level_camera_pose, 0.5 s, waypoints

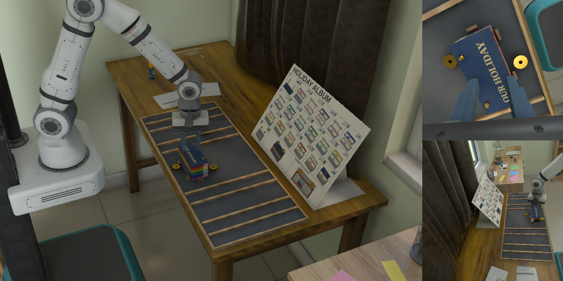R -58 1008 1306, 0 100 0, -100 0 -8, 34. Camera 1112, 0 60 80, 100 -1 0
R485752576500600500400500492034

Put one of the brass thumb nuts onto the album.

R476753575500600500441500581033
